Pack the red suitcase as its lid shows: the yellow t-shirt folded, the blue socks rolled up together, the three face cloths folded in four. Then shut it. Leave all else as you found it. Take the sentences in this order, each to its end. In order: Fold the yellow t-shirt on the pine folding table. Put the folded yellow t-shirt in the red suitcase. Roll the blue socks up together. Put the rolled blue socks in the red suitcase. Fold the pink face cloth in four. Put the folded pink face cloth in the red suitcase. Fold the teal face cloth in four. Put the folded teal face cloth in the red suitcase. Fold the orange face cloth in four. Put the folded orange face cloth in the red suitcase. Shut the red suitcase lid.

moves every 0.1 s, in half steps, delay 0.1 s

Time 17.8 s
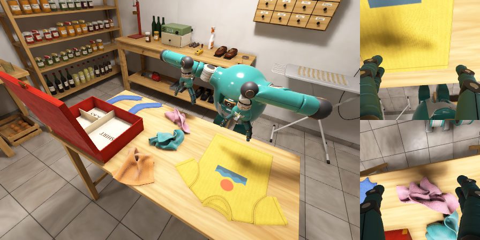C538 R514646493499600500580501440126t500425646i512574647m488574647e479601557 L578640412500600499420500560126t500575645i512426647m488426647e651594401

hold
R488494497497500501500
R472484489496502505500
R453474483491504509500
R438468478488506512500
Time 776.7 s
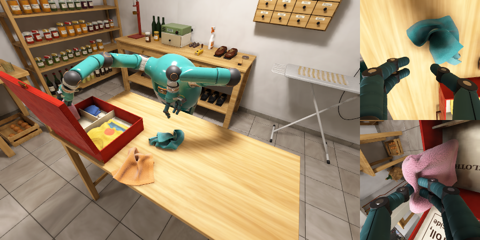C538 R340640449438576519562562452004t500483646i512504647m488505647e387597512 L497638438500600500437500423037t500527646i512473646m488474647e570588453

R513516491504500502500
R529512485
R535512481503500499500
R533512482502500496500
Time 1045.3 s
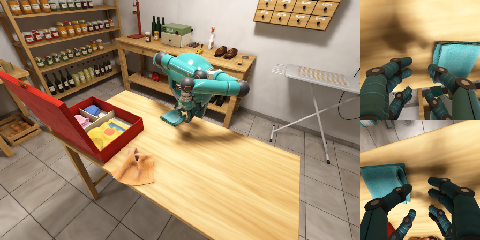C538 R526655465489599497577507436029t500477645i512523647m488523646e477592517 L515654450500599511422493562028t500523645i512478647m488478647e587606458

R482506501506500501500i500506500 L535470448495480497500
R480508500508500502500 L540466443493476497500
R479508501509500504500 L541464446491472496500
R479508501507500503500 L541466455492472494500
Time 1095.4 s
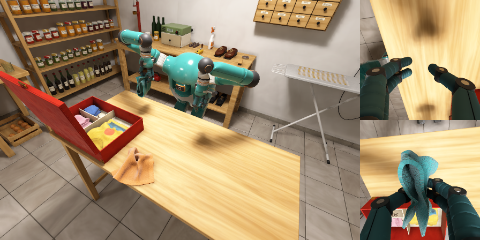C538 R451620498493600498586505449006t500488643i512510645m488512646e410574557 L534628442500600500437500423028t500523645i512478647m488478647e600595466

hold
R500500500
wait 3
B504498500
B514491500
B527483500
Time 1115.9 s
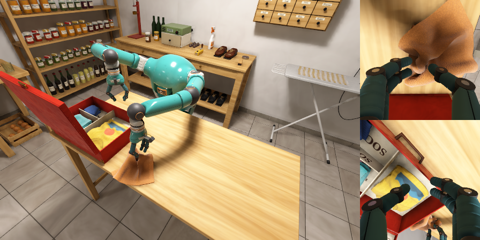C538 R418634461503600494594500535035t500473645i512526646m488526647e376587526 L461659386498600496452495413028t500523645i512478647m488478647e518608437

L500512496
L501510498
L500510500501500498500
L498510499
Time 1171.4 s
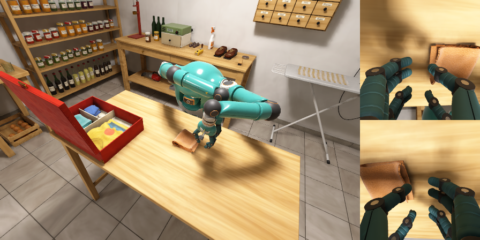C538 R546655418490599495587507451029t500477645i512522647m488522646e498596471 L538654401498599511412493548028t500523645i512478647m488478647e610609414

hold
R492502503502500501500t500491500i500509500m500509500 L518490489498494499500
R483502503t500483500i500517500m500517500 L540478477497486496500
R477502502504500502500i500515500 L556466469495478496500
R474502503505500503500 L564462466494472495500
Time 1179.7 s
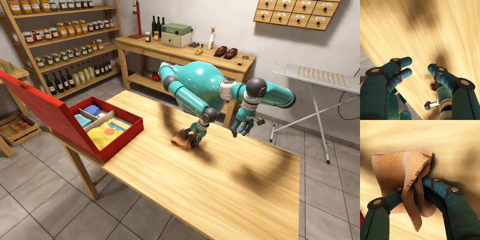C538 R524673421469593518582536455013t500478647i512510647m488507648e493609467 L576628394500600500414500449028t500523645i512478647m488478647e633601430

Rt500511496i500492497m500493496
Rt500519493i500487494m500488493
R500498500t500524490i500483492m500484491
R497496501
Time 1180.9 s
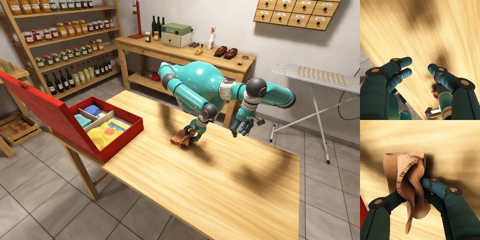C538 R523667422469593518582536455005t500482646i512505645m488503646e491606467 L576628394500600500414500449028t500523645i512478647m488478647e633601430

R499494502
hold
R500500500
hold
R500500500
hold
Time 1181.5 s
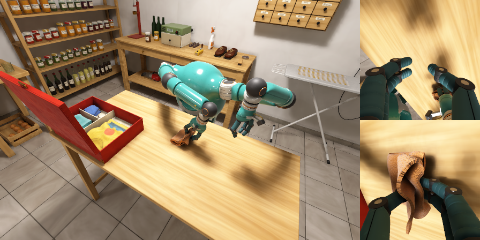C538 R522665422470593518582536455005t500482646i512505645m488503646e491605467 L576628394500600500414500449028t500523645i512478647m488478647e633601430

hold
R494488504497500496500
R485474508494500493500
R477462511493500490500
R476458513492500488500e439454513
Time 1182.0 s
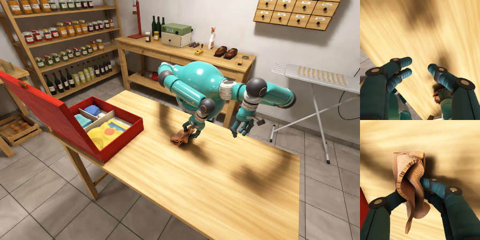C538 R520662423473595516583531454005t500482646i512505645m488503646e486602468 L576628394500600500414500449028t500523645i512478647m488478647e633601430

R475454515492500488500e437456517
R473452516492500488500e437464517
R474452514494500489500e442470520
R474450512496500489500e453470520
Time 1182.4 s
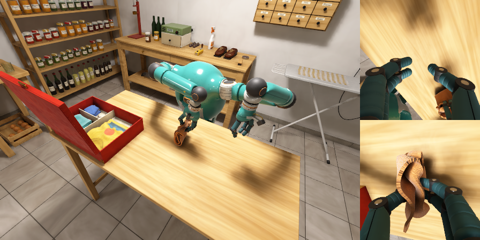C538 R514651427483598509586520452005t500482645i512505645m488503646e470591472 L576628394500600500414500449028t500523645i512478647m488478647e633601430

R476452513495500491500
R474452512495500491500
R474456514495500491500
R471456515496500494500
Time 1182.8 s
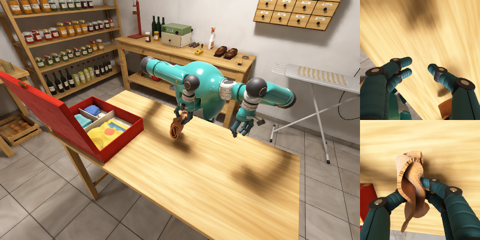C538 R510642429489599506587513452005t500483645i512505645m488503646e463587475 L576628394500600500414500449028t500523645i512478647m488478647e633601430

R469458514497500496500
R469460514496502498500m500486493
R466462515
R465462514498500499500e471478529
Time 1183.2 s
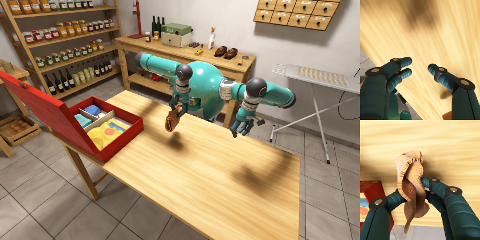C538 R503633432491600503587509451005t500483645i512505646m488503646e455583480 L576628394500600500414500449028t500523645i512478647m488478647e633601430

R463462514496500498500
R460464515496500500500
R459464516496502500500
R460466515
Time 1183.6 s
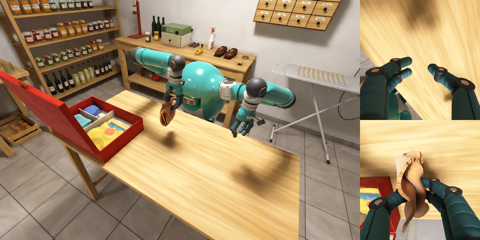C538 R494624436492600500586507450005t500483645i512505646m488503646e446578487 L576628394500600500414500449028t500523645i512478647m488478647e633601430

R465474513498500499500
R474482508498500499500
R487492505
Ri500487494
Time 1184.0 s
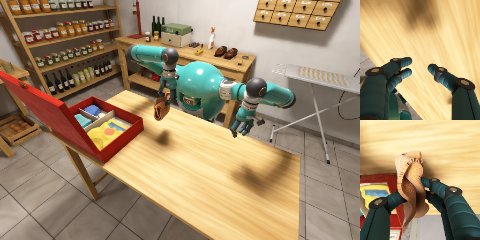C538 R488620437493600498586506450004t500483645i512505646m488503646e442577491 L576628394500600500414500449028t500523645i512478647m488478647e633601430

R500500500 L500500500
hold
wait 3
B500499500
B500495500
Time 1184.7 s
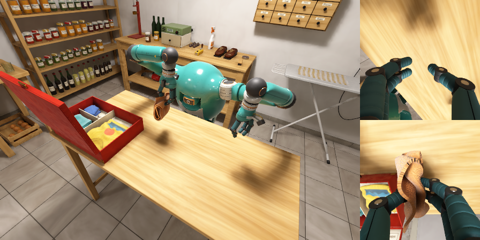C538 R488620437492600499586506450005t500483645i512505646m488503646e442577491 L576628394500600500414500449028t500523645i512478647m488478647e633601430

B500490500
B499485500
R497500501498500499500 B499480500
B499476500
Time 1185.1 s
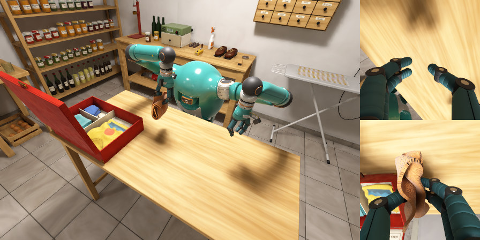C538 R483620441492600498586506450005t500483645i512505646m488503646e437577494 L571628397500600500414500449028t500523645i512478647m488478647e628601433

B500472501
B500469501
B499466500
B498464500
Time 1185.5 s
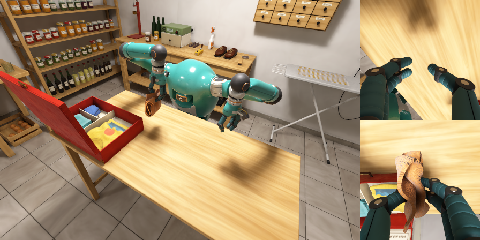C538 R474620446493600498586505450005t500483645i512505646m488503646e429577499 L561628403500600500414500449028t500523645i512478647m488478647e620601438

B499463500
B499463500
B499464500
B499464501
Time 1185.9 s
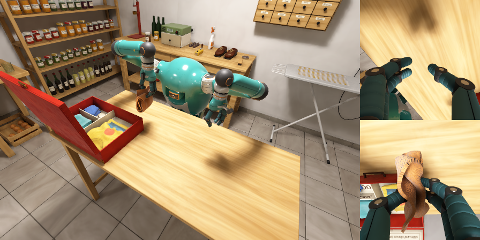C538 R460620454493600498586505450005t500483645i512505646m488503646e415577507 L547628411500600500414500449028t500523645i512478647m488478647e606601446

B499466501
B499468500
B499472500
B500476500
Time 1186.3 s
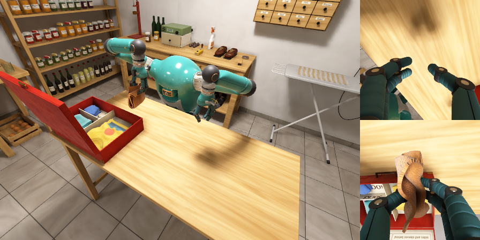C538 R446620463493600498587505450005t500483645i512505646m488503646e400578516 L534628420500600500414501449028t500523645i512478647m488478647e591601455

B500480500
B499484500
B499489500
B500494500
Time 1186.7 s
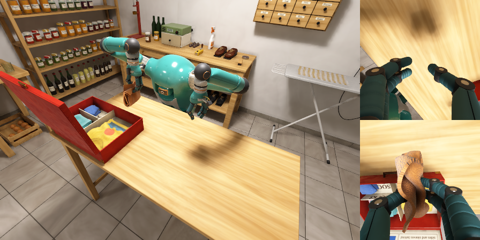C538 R441620466493600498587505450005t500483645i512505646m488503646e395578519 L528628423500600500414501449028t500523645i512478647m488478647e586601458

hold
hold
hold
hold
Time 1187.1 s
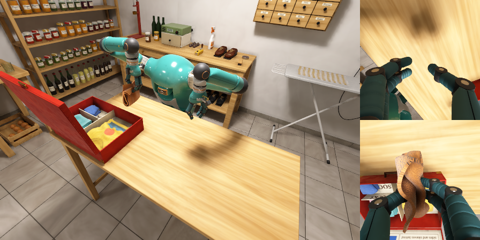C538 R440620466493600498587505450005t500483645i512505646m488503646e393578520 L528628423500600500414500449028t500523645i512478647m488478647e584601459

hold
hold
hold
R484498497499500502500
R467496496496500503500
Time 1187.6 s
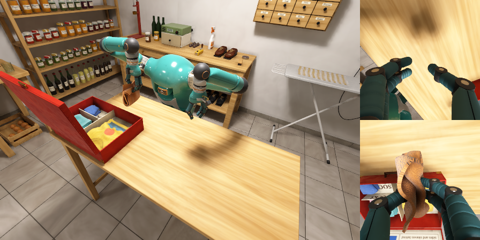C538 R440620466493600498587505450005t500483645i512505646m488503646e394577520 L527628423500600500414500449028t500523645i512478647m488478647e584601459

R450494494495502502500
R440494492495502502500
R436494490494502504500
R436496490494502504500
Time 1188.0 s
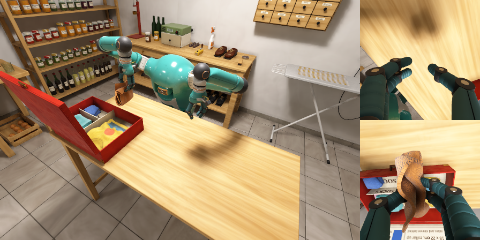C538 R429619465491599494586505449005t500483645i512505646m488503646e388579523 L527628423500600500414500449028t500523645i512478647m488478647e584601459

R434496489494502504500e474502523
R435496488494502504500
R437496488493502506500
R437498488493502506500
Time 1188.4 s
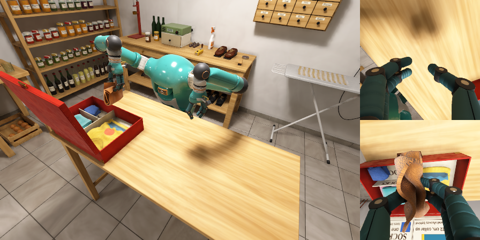C538 R415618462488599490585505448004t500483645i512505646m488503646e383580527 L527628423500600500414500449028t500523645i512478647m488478647e584601459

R437498488494502504500
R438498487494500504500
R436500486494500504500
R438500487494502504500
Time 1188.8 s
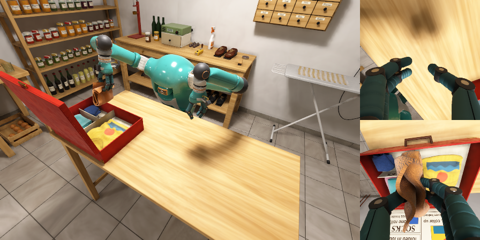C538 R399618459485598485585505447004t500483645i512505646m488503646e377582532 L527628423500600500414500449028t500523645i512478647m488478647e584601459

R438500487493502506500e487502514
R436500486495502506500e490502513
R438500487497502507500e493504506
R439502485498502508500e496506500
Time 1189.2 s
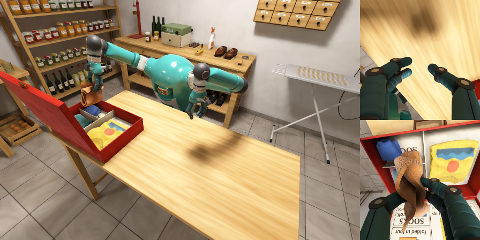C538 R385618456480596482584507446004t500483645i512505646m488503646e374584534 L527628423500600500414500449028t500523645i512478647m488478647e584601459

R440502483498502508500
R437504484499502506500
R437506484498502508500
R438506482498502508500
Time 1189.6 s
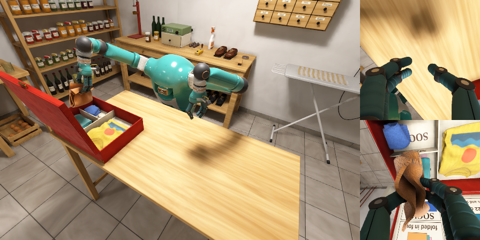C538 R373618453476595482583510445004t500483645i512505646m488503646e374585533 L527628423500600500414500449028t500523645i512478647m488478647e584601459

R440506481498502508500
R442506482498502508500
R451504486497502505500
R465504490497502505500
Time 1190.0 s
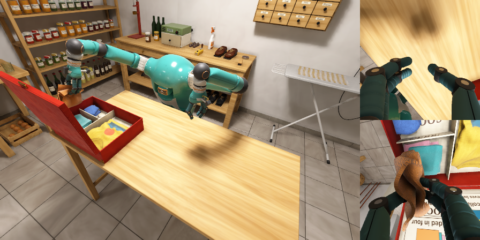C538 R361620449471594482581514444004t500483645i512505645m488503646e374587531 L527628423500600500414500449028t500523645i512478647m488478647e584601459

R481502493
hold
hold
hold
R500500500500500500500
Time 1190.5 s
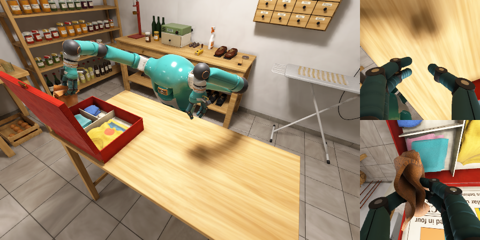C538 R357620448469593481581515443004t500483645i512505645m488503646e374588530 L527628423500600500414500449028t500523645i512478647m488478647e584601459

hold
hold
hold
hold
R502500501
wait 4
R495504497503500499500
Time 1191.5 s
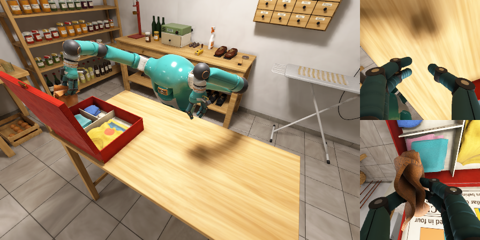C538 R357620448469593481581515443004t500483645i512505645m488503646e374588530 L527628423500600500414500449028t500523645i512478647m488478647e584601459

R488512497504502500500
R482518496508502502500
R479520497508502502500
R479522497508502502500
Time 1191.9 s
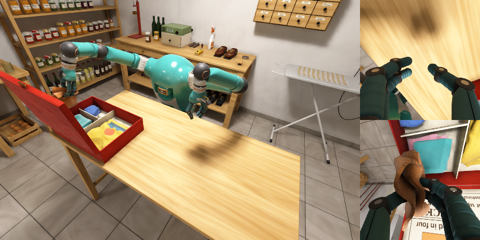C538 R354623447469594485580517443004t500483645i512505645m488503646e375589528 L527628423500600500414500449028t500523645i512478647m488478647e584601459

R479524497510502502500
R481524498510502502500
R483526499508502502500
R484526501509502500500
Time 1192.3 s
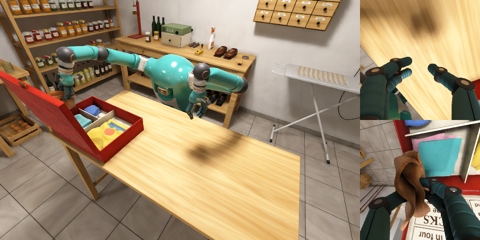C538 R350628447468594492579522443004t500483645i512505645m488503646e377592524 L527628423500600500414500449028t500523645i512478647m488478647e584601459

R484526501509500500500
R486526502511500501500
R485528504512500499500
R488528501510502498500
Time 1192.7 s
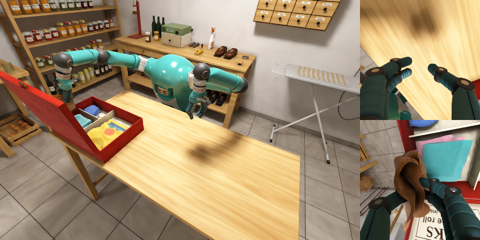C538 R347634448469595499579526445004t500482645i512505645m488503646e379595520 L527628423500600500414500449028t500523645i512478647m488478647e584601459

R491528500509502500500
R496530498507500503500
R499530497506500505500e508506488
R504528495507502503500e514508489
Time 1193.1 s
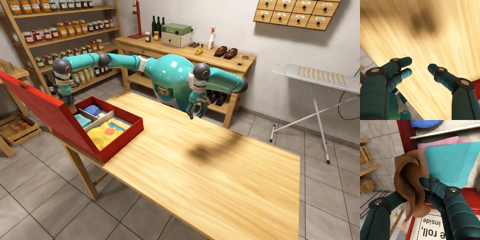C538 R345641448468595506579530446004t500482645i512505645m488503646e381599516 L527628423500600500414500449028t500523645i512478647m488478647e584602459

R511526492505502503500
R516526490505500503500
R517524488505500503500
R517522488
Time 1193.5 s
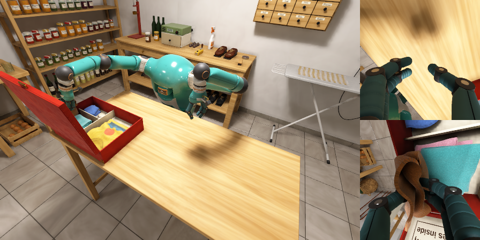C538 R348646446466594510578533447004t500482645i512505645m488503646e383601513 L527628423500600500414500449028t500523645i512478647m488478647e584601459

R519522487
R518522489503500499500
R519522487
R519522487502500496500
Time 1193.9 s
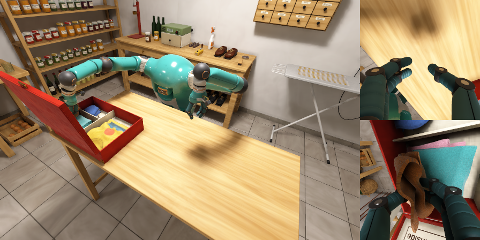C538 R352651443467594512578534448004t500482645i512505645m488503646e387605509 L527628423500600500414500449028t500523645i512478647m488478647e584601459

R518520489
R515516492501500498500
R512510492501500498500
hold
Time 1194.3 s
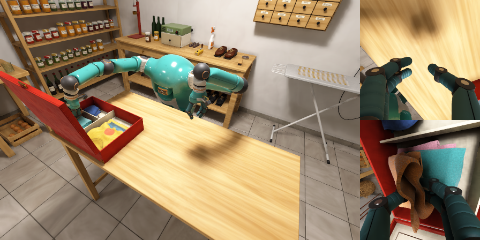C538 R355655442469594512579533448004t500482645i512505645m488503646e389607507 L527628423500600500414500449028t500523645i512478647m488478647e584601459

R503502499
hold
hold
hold
hold
